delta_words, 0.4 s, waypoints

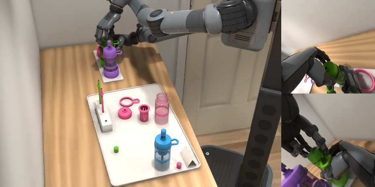R -163 1094 1645, -57 25 -78, -81 0 59, 50, tips 16 11 124, 26 77 125, 6 78 125, -14 43 56. L -165 1032 1643, 0 100 0, 64 0 77, 54, tips 17 -11 124, 27 -82 125, 6 -81 125, -13 -40 66. Camera 1183, 0 64 77, 100 0 0

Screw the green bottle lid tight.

R right 0 cw 1 close 14t503530494i499486498m500484496r500500500 L right 0 cw 33 close 2t500501500i500506500m500499500r500500500
